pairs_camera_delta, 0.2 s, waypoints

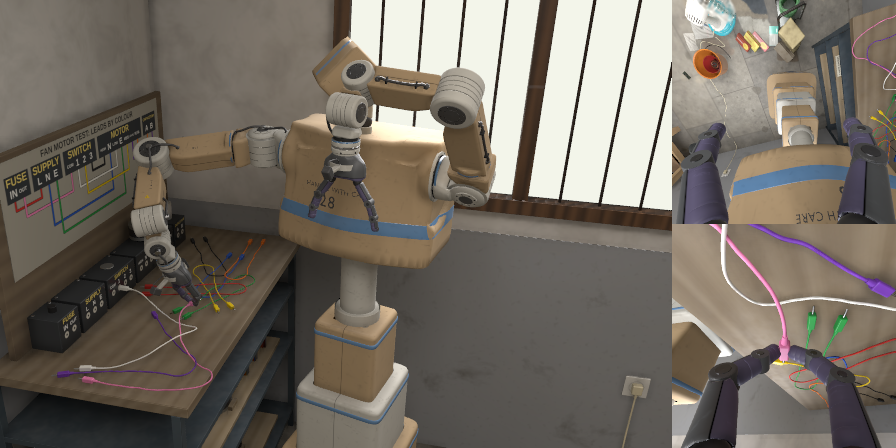R -398 213 1812, 23 71 66, -79 -26 55, 6, tips 0 -11 145, 0 11 145. L 15 -12 1405, -3 92 39, -90 -19 39, 126, tips 0 75 146, 0 -74 147. Base. Camera 981, 3 -92 -38

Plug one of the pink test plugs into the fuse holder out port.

R: position x=-18 y=-7 z=-11 rotation rx=-0.7 ry=+20.8 rz=+8.6 grip=-6 thumb thumb_x=+0 thumb_y=+25 thumb_z=-14 index index_x=+0 index_y=-35 index_z=-22 | L: position x=+0 y=+0 z=+0 rotation rx=+0.0 ry=+0.0 rz=-0.1
